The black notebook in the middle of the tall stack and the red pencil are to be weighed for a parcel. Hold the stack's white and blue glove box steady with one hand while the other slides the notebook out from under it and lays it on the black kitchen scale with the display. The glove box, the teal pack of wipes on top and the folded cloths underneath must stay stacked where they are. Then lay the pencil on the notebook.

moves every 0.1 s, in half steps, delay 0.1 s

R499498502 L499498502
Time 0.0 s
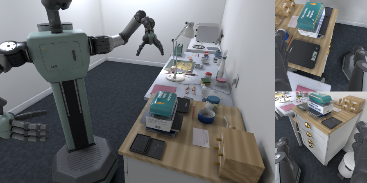C529 R417596370586526544547492412126t500425645i523574647m500574647r477574647e301586394 L520572508500560420402514511126t500576645i523426647m500426647r477426647e470570602

R499494502 L499494502
R498484500e500484500 L498482500e500484500
R498468500e502468500 L498468500e500470500
R498454500e502458500 L497456503e502458500
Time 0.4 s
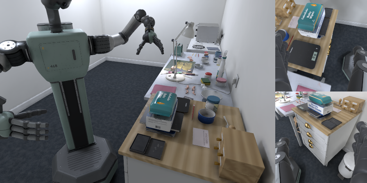C529 R417594370586526544547492412126t500425645i523574647m500574647r477574647e301585394 L520569507500560420402514511126t500576645i523426647m500426647r477426647e470569602

R499450502e502456500 L497450503e504456499
R499450502e500456500 L499450502e504454499
R499458502e500460500 L498458500e502458500
R498458500e500460500 L498456500e502458500
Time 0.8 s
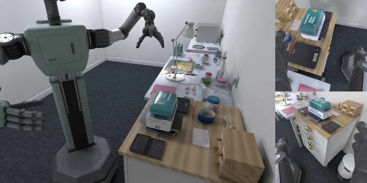C529 R417584370586526544547492412126t500425645i523574647m500574647r477574647e301576394 L520559508499560420402514511126t500576645i523426647m500426647r477426647e471559602

R498462500e500464500 L499462502e500464500
R498466500e500466500 L499466502e500468500
R499468502e502468500 L499468502e500470500
R499464502e502468500 L499466502e502466500
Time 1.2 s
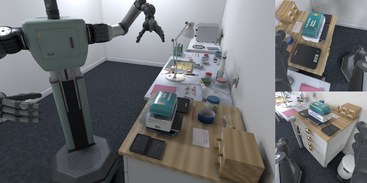C529 R417576370586526544547492412126t500425645i523574647m500574647r477574647e301568394 L520551508500560420402514511126t500576645i523426647m500426647r477426647e471551602

R499464502e502466500 L498466500e500466500
R499470502e500466502 L498470500e498468500
R499484502e500474502 L499482502e496478501
hold
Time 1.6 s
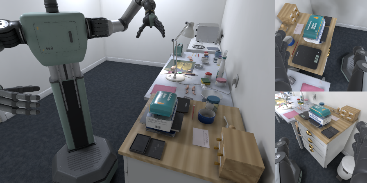C529 R417569370586526544547492412126t500425645i523574647m500574647r477574647e301560394 L520545508500560420402514511126t500576645i523426647m500426647r477426647e470544602

hold
R498498500
hold
hold
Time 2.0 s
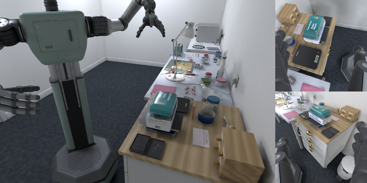C529 R417569370586526544547492412126t500425645i523574647m500574647r477574647e301559394 L520545508499560420402514511126t500576645i523426647m500426647r477426647e470543602

R497496503 L500502482501506494500t500496500i500504500m500504500r500504500
L506506449501516485500t500492500i500508500m500508500r500508500
L511510427502522481500t500490500i500510500m500510500r500510500
R500498500 L514514423504522481500t500489500i500510500m500510500r500510500
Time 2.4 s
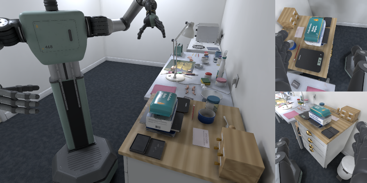C529 R416569370586526544547492412126t500425645i523574647m500574647r477574647e301559394 L521546500497561421404521519121t500570645i523432647m500432647r477432647e474542601

L513514419501524479500t500491500i500510500m500510500r500510500
L512514415501526477500t500492500i500511500m500511500r500511500
L511516409500526475500t500494500i500511500m500511500r500511500
L508520405496524476500t500494500i500511500m500511500r500511500e571492452
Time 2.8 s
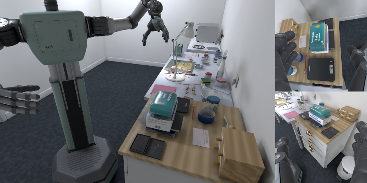C529 R417569370586526544547492412126t500425645i523574647m500574647r477574647e301559394 L525549482492563423414535537098t500560646i523444647m500444647r477444647e490538594

L506524404494524475500t500494500i500511500m500511500r500511500
L505526402492524473500t500493499i500511500m500511500r500511500
L503530401490522474500t500492499i500511500m500511500r500511500
L499532403488520476500t500491500i500512500m500512500r500512500
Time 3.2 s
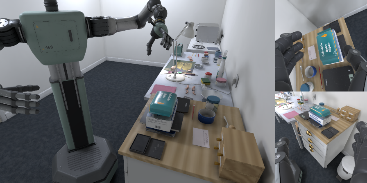C529 R417569370586526544547492412126t500425645i523574647m500574647r477574647e301559394 L526555460489561422431552550079t500553645i523457647m500457647r477457647e504536583

L496532404486518477500t500490500i500512500m500512500r500512500
L491536403482516476500t500490500i500512500m500512500r500512500
L486538407480516476500t500490500i500507500m500507500r500507500
L482542410478514477500t500490500i500506500m500506500r500506500
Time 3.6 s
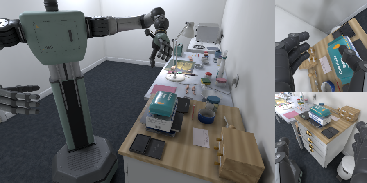C529 R417569370586526544547492412126t500425645i523574647m500574647r477574647e301559394 L525563438488555417449568552055t500543645i523471647m500471647r477471647e514534571

L479546411474510477500t500489500i500504500m500504500r500504500
L474546418472506478500t500488500
L467550422470502478500t500498500
L463552431469498481500t500491498i500506499m500506499r500506499
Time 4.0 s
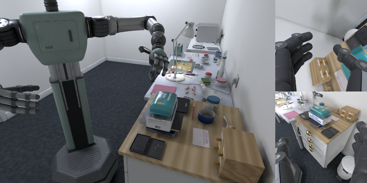C529 R417569370586526544547492412126t500425645i523574647m500574647r477574647e301559394 L520573418489540409465584541039t500532645i523475647m500475647r477475647e521535560

L457554442469492483500t500498500i500501500m500501500r500501500
L454558455470486485500t500494500
L452560470472480488500t500492498i500503499m500503499r500503499e525536416
L452560487475474490500t500497500i500499500m500499500r500499500e519548409
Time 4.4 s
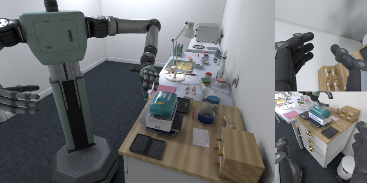C529 R416569370586526544547492412126t500425645i523574647m500574647r477574647e301559394 L512585406500520402474595520033t500528645i523477647m500477647r477477647e527540547

R513508511500502502500 L455552503480470493500
R539522526501506504500 L457554517485468495500
R563532540503508505500 L463546527489466497500
R575538546504510507500 L468544539494464499500i500499500m500499500r500499500
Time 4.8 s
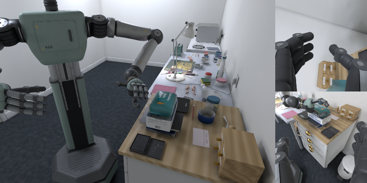C529 R422572374587528542545493411126t500425645i523574647m500574647r477574647e302561394 L503597407522508403477597503031t500525645i523477647m500477647r477477647e529552528

R568536543504510507500 L476536539498466500500e469596448
R551528533502510508500 L485526532500474500500e466584477
R541522527501508506500 L488518528502480500500e463578509
R539518526501506504500 L490516525502482501500e453584534
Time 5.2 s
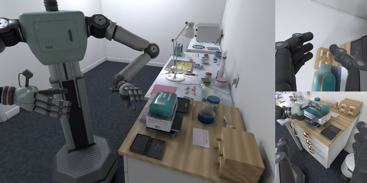C529 R436580381588532537539498408126t500425645i523574647m500574647r477574647e309569394 L499605414542508410477597498032t500526645i523476647m500476647r477476647e523572518

R542522529501506504500 L491518529503480503500e439592547
R546526530501508506500 L492520535505478503500e426594553
R551528531503508505500 L493524539507478502500e415592555
R558530535504508507500 L494528543507476502500e400590555
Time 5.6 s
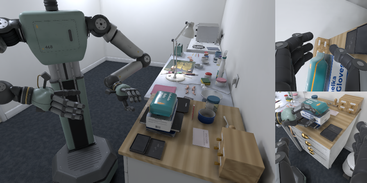C529 R445584386588534533535500406126t500425645i523574647m500574647r477574647e314573394 L497609419553511416475597498032t500526645i523476647m500476647r477476647e511590528

R569536541502510508500 L495536547511472503500e377590552
R580542549502512510500 L494546553515468505500e357584547
R582544550504512509500 L499552554518468506500e358568534
R584544552504512509500 L500558551520468507500e363552522
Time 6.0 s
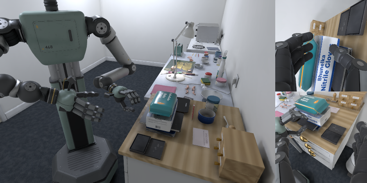C529 R462594396588539527527506404126t500425645i523574647m500574647r477574647e326579395 L496618431570521432472596502032t500526645i523476647m500476647r477476647e486609540

R584544550504512509500 L503560547520470507500e375538509
R584546550502512510500 L502564545522470507500e379528500
R582544548502512510500 L502562543522472507500e387520490
R580542549504512509500 L500556541520474507500e398514485
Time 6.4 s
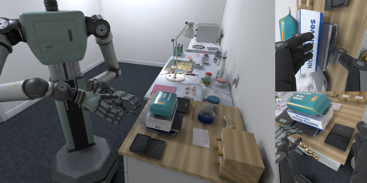C529 R481604406587545521519510402126t500425645i523574647m500574647r477574647e343584398 L498632441581535453466593510032t500526645i523476647m500476647r477476647e458618543

R575540546504512509500 L500542533516480506500e418508485
R570538545502512508500 L500532525512486505500e439504486
R563532538502510508500 L499514513504492501500e471502491
R556530536502508508500 Le492500494
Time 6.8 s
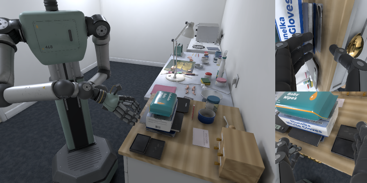C529 R497614416585550515510514401126t500425645i523574647m500574647r477574647e360588404 L498641448585543469460590515032t500526645i523476647m500476647r477476647e440620541

R546524530501508506500 L500498500500500500500
R532516521
R513506509
hold
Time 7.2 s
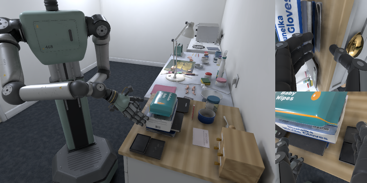C529 R507619421584553512505516401126t500425645i523574647m500574647r477574647e371588409 L498641448585542469460591515032t500526645i523476647m500476647r477476647e439619541

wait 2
L498498500
hold
R497496503 L496496501
hold
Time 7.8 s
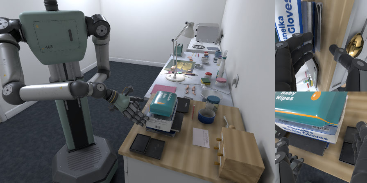C529 R507619421584553512505516401126t500425645i523574647m500574647r477574647e371588409 L498641447585542469460591515032t500526645i523476647m500476647r477476647e439619540

hold
hold
R507502504 L515494492e492502492
R514508507500502500500 L531492484e484504485
R520512507 L539490480e483504479
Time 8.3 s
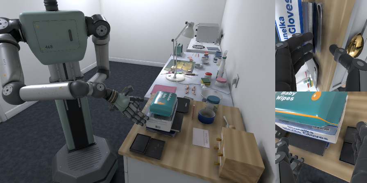C529 R507619421584553512505516401126t500425645i523574647m500574647r477574647e372588410 L499640447585542469460591515032t500526645i523476647m500476647r477476647e438620540

R522512507 L539492480e484504477
R521510509 L535494483e483502479
R516512508 L530496487e483502481
R514510507 L522496491e493502487
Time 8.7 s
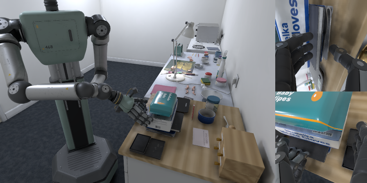C529 R512622423584553512504516401126t500425645i523574647m500574647r477574647e376588412 L508639442585542469460591515032t500526645i523476647m500476647r477476647e434620535

R512508505 L515498494t500498500i500502500m500502500r500502500
R510504506 Lt500495500i500505500m500505500r500505500
R507504504
R505504503 Lt500495500i500505500m500505500r500505500
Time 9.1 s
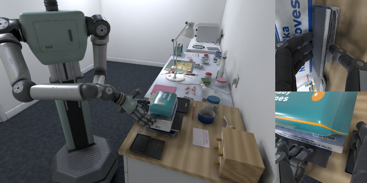C529 R515624424584553512504516401126t500425645i523574647m500574647r477574647e379588414 L512639441585542469461591515029t500524645i523478647m500478647r477478647e433621533

R505504503 Lt500495500i500505500m500505500r500505500
R507504502 Lt500495500i500505500m500505500r500505500
R507504502 Lt500495500i500505500m500505500r500505500
R505502505 Lt500495500i500502500m500505500r500505500
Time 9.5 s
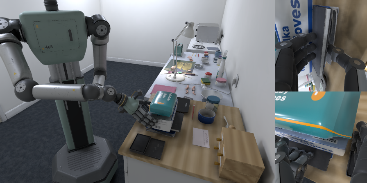C529 R517626424584553512504516401126t500425645i523574647m500574647r477574647e381588415 L512639441585542469461591515018t500519645i523483647m500483647r477483647e433621533

R503502503 Lt500495500i500500499m500500499r500500499
R503502503 Lt500490496i500507498m500506498r500506498
R503502503 Lt500479489i500513495m500513495r500512495
L497498503t500471482i500519492m500519492r500519492
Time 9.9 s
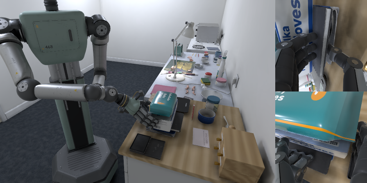C529 R519627425584553512504516401126t500425645i523574647m500574647r477574647e382588416 L512639441585542469461591515014t500515645i523484647m500484647r477484647e433621533

L495498503t500472483
L491498504t500472483i500518493
L487498505
L481498505
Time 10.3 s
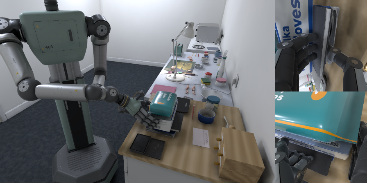C529 R519627425584553512504516401126t500424645i523574647m500574647r477574647e383588417 L512639441586541469461591514010t500514644i523486646m500486646r477486646e433620534

L477498506
L471498507
Rt500502501 L467498508
Rt500503501 L469498507e474496504
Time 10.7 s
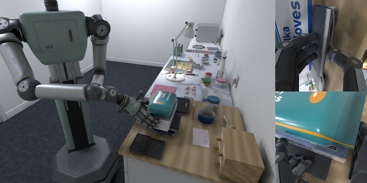C529 R519627425584553512504516401126t500422644i523574647m500574647r477574647e382588417 L509639442586541469461591514010t500514644i523486646m500486646r477486646e431620535

Rt500504502 L473498507e469494501
L481498505e477496499
Rt500504502 Le487498499
Rt500505502 L490498502
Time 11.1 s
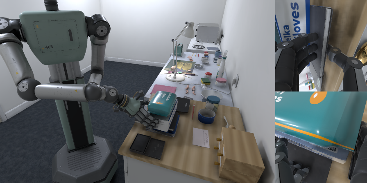C529 R519627425584553512504515401126t500422644i523574646m500574647r477574647e382588417 L505639443586541469461591514010t500514644i523486646m500486646r477486646e427619536

hold
Rt500505502 Lt500478488i500513495m500513495r500513495
Rt500505502 Lt500492497i500505499m500505499r500505499
Ri500499501 Lt500501500i500499500m500499500r500499500
Rt500505502i500498501
Rt500505502 Lt500500499m500499499
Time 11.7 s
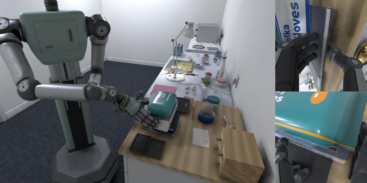C529 R519627425584553512504516401126t500424645i523575646m500574647r477574647e382588417 L505639443586541469461591514013t500515645i523485647m500485647r477485647e426619536

Rt500505502 Lt500500499i500500499r500500499
Lt500502499i500498499m500498499r500498499
Rt500505502 Lt500505500i500496500m500495500r500495500
Ri500498500 Lt500507500i500495500r500495500
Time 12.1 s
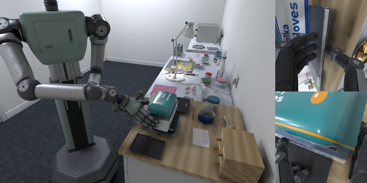C529 R519627425584553512504516401126t500424645i523575647m500574647r477574647e382588417 L504639443585542469461591515017t500517644i523483646m500483646r477483646e426619536

Lt500505501i500497501m500497501r500497501
Ri500497500 L500498500i500499500
L504498501496502493500
Ri500498501 L506500501494502483500
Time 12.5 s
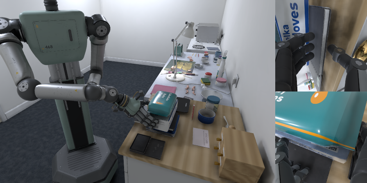C529 R519627425584553512504516401126t500424645i523574646m500574647r477574647e382588417 L504639443585541469461591514026t500522645i523479647m500479647r477479647e426619536

Rt500506502 L508502500493500481500
L508500500493500481500t500499500
Rt500505502i500497502 L504498501495500489500
hold
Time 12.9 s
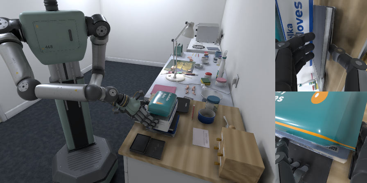C529 R519627425584553512504516401126t500425645i523575646m500574647r477574647e382588417 L506639443590528467474596510026t500522645i523480646m500479647r477479647e429619539

hold
Lt500498500i500501500m500502500r500502500
Lt500495500i500505500m500506500r500506500
Ri500497501 Lt500495500
Lt500495500m500506500r500506500
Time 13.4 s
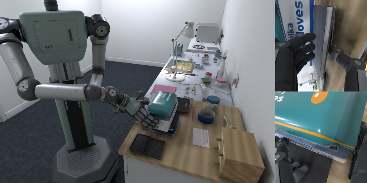C529 R519627425584553512504515401126t500425645i523574647m500574647r477574647e382588417 L506639443590528467474596510020t500520645i523482646m500482647r477482647e429619539

Lt500495500i500505500m500506500r500506500
Rt500504502 Lt500495500i500505500m500506500r500506500
Ri500497501 Lt500499500m500501499r500501499
Lt500498499i500501500m500502499r500502499
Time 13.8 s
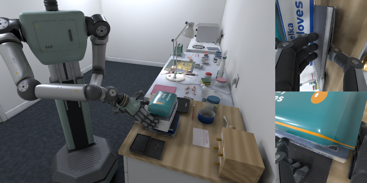C529 R519627425584553512504516401126t500425645i523574647m500574647r477574647e382588417 L506639443590528467474596510012t500516646i523486647m500486647r477486647e429619539

R500498500i500497501 Lt500487494i500505498m500508497r500508497
Lt500476488i500511495m500514495r500515495
Lt500469482i500517493m500519492r500519492
Li500516493m500518492
hold
L498498500500500500500
R500498500500502500500 L496498501
R498502500496502501500 L486496503499500496500
R496508501494502499500 L477494506496500493500
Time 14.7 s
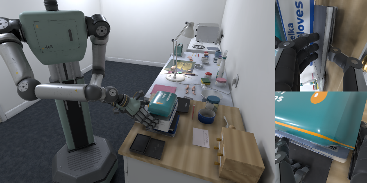C529 R519627425584553512504516401126t500424645i523574647m500574647r477574647e383587417 L506639443590527467475596510008t500514645i523488646m500488646r477488647e429619539

R495512503491502498500 L465492508496500491500
R493512504489502498500 L457488510495500489500
R492510502489502498500i500498500 L453486509495502487500
R494512501490502500500 L455486511495502487500
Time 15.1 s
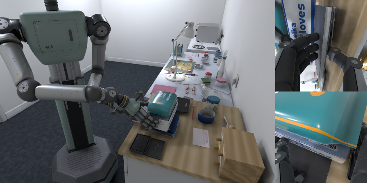C529 R518629425585553509504510401126t500424645i523573647m500574647r477574647e381589417 L502638444592520466481598507008t500514644i523488646m500488647r477488647e427618541

R494512501490502500500t500504501e500500498 L455488511495500487500e469492509
R494512501490502500500e497500497 L455488511495500487500e457488508
R494508499492502500500i500499501 L455490511495502487500e463488509
L457492510495502487500
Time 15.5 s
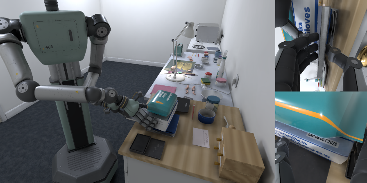C529 R518631425585553505504503400126t500424645i523573646m500574647r477574647e380589416 L494636446593510465491599504007t500513644i523488646m500488647r477488647e421616543

L460494512495502489500
L462496511496502491500t500473485i500517492m500518492r500519491
R500500502 L462496511496502491500
L459496510495502489500e499498504
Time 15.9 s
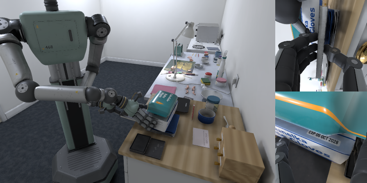C529 R517632425585553504503502400126t500425645i523574647m500574647r477574647e380589416 L487636448593502464498600501007t500512643i523487647m500487647r477488647e417614545

L460496512495502489500e500498502
L464496511496502491500t500475486m500519491e497496503
Rt500502501 L466498512496502491500e499500502
Rt500501501 L466496512495502489500e500502500
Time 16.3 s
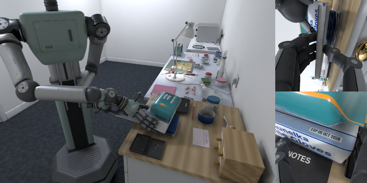C529 R517632425585553503503501400126t500426645i523574647m500574647r477574647e380589417 L479635450593495463505600498006t500511643i523487647m500487647r477487647e416613546

L466496514495504487500e504502501
Rt500500501 L467494518495504489500e501496504
L478488528496504491500t500477488i500519490m500520490r500520490e494490520
R496496501 L487482542496506491500e505488540
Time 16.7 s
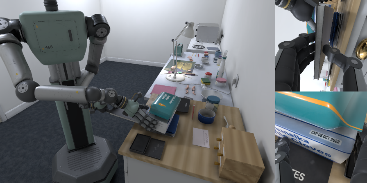C529 R517632425585553503503501400126t500425646i523574647m500574647r477574647e380589417 L472635453591487461512599495006t500510642i523487647m500487647r477487647e416613547

R485486499t500501500 L504478561497508495500e519480563
R474476496 L520474575497508497500e522466581
R465468492t500499499i500501500 L531476587499506496500t500479490i500520490m500521490r500522490e511452588
R456464490 L535480592e495442583
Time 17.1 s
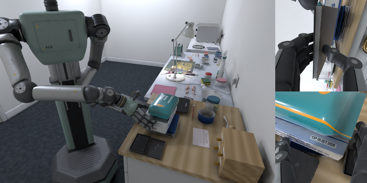C529 R515629425585553503503501400126t500426646i523573647m500574647r477574647e378590415 L473631465589484457514599493006t500510641i523486647m500487648r477487648e419608561

R452462489 L539486595e499444572
R446462490498498500500 L542490597
R439462488499496502500 L546492598
R433464487497494503500e449488467 L548492597
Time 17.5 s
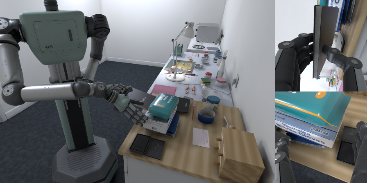C529 R505621423585553503503501400126t500425645i523574647m500574647r477574647e369590409 L482628486588483455515599493006t500510642i523486647m500487648r477487648e420595578

R429466488497494505500e446484466 L549494593
R425464489497492505500e447482467 L555492585t500480491i500521489m500522489r500522488
R423464490497492505500e445482470 L571492563500502500500
R423464488497492505500e446478472 L585494539500506502500
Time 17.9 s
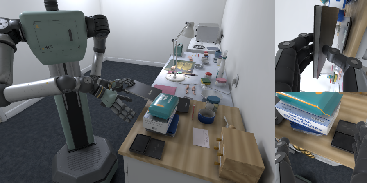C529 R490614420583556505508499400126t500425645i523574647m500574647r477574647e357587402 L493627505588483455515599492006t500510642i523486647m500487648r477487648e426585589

R425466487497492505500e446476474 L595496518503508503500
R427466487495492505500e449474475 L596496504503510505500
R429466488497494505500e449472477 L594496496503510505500e591484511
R432468490497494505500 L587498494503510505500e586484506
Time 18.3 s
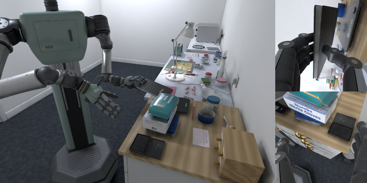C529 R475608418581559508512496401126t500425645i523574647m500574647r477574647e345582396 L511627510586487450512599493006t500510642i523486647m500487648r477487648e441580594

R440474492497494505500 L570498493503508505500t500481492e564486503
R455480494499496502500 L550498496503504503500e543490500
R473486498 L526496498
R490494500500498500500
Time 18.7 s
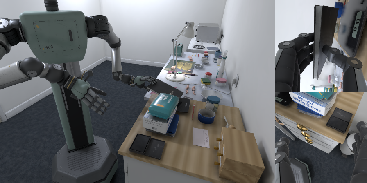C529 R461601415578561510517494402126t500425645i523574647m500574647r477574647e335577393 L529627508582493443506600496006t500510642i523486647m500487648r477487648e456576596

L496496501500500498500
R498498500
hold
hold
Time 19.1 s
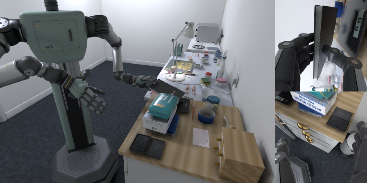C529 R460601415578562510518494402126t500425645i523574647m500574647r477574647e335577393 L530627508582493443506600496006t500510642i523486647m500487648r477487648e457576595

hold
Lt500482493i500522488m500522488r500522488
hold
hold
L501508498503500505500
